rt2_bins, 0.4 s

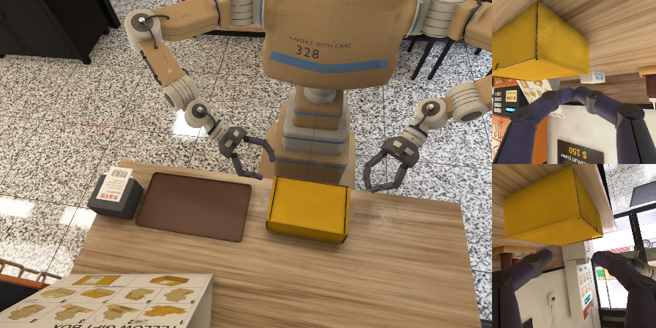R 458 -139 137, 28 81 -52, -89 42 18, 45, tips 0 -33 145, 0 29 145. L 473 149 128, 71 -50 -50, 57 82 -2, 0, tips 0 8 143, 0 -6 143. Base. Camera 874 -51 882, -48 -17 -86, -19 98 -8

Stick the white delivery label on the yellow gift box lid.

0 116 54 132 181 173 91 165 128 130 129 128 128 129 138 128 131 139 137 101 255 128 129 129 128 126 129 128 128 128
